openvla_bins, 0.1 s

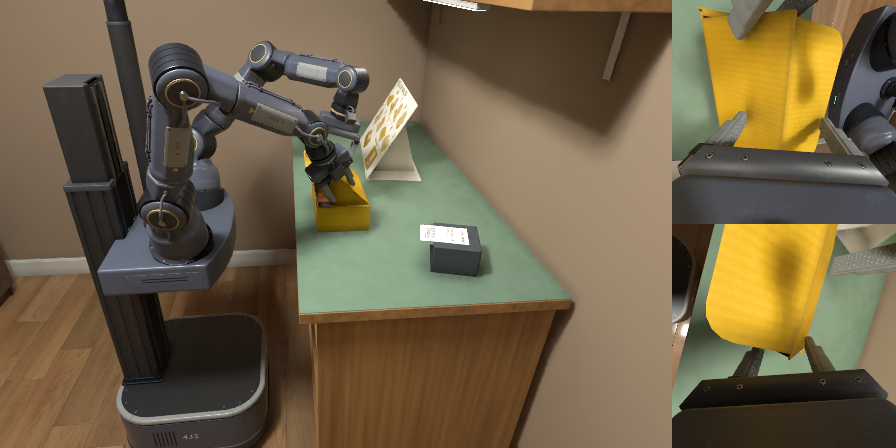R 14 -93 1171, 33 56 76, 76 -64 14, 59. L -23 -191 1250, -30 84 45, -95 -21 -25, 106. Base. Camera 626, 2 -87 -50

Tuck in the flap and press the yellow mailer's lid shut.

128 128 128 128 128 128 135 128 128 129 128 128 128 246 128 128 128
